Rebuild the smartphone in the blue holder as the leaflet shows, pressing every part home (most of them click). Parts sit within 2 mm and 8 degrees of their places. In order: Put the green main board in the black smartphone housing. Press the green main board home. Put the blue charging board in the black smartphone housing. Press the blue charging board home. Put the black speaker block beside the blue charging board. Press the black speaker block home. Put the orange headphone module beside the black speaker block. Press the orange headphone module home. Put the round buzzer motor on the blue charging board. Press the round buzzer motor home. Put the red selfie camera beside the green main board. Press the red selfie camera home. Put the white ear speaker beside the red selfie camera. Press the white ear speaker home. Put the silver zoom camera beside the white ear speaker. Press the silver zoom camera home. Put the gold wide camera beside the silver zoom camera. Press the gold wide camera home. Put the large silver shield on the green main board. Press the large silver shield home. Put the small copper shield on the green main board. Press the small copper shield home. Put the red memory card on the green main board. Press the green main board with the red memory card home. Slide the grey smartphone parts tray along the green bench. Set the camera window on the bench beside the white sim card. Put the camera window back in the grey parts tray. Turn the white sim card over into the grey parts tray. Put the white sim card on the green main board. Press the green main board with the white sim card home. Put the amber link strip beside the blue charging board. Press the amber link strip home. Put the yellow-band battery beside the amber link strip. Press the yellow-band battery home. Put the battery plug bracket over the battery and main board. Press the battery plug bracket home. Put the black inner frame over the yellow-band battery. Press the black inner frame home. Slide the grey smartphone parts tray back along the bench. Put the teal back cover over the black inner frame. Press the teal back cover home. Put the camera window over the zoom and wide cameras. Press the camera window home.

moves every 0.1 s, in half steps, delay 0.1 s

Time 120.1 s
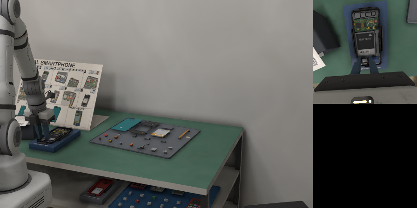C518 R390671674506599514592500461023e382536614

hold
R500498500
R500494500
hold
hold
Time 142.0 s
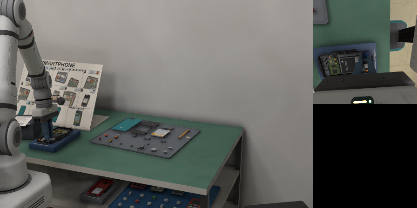C518 R395671671506599491461494408012e385539620

R499506503508500505497
R499508503
R500506500
R500504500
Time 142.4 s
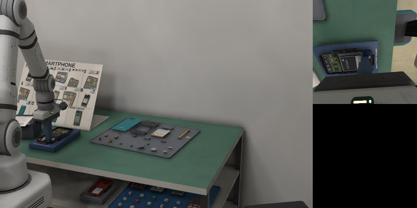C518 R395672672499600500461500408000e386538618

hold
hold
R500492500
R500478500
R504470500500504500500
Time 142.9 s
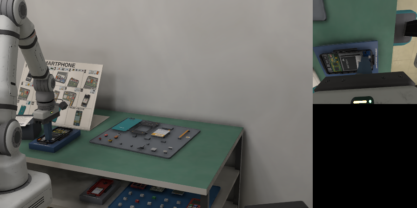C518 R395671672499600500461500408000e386538618

R511470503500510500516
R529478508497528499500
R546486514496546500500
R560494517496558500500
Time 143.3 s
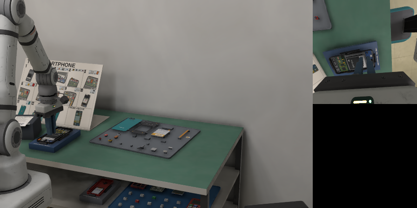C518 R400665674499600499443498418016e387537614

R567498518494566501500
R570500518493568500500
R569502521493568500500
R569500521493568497500
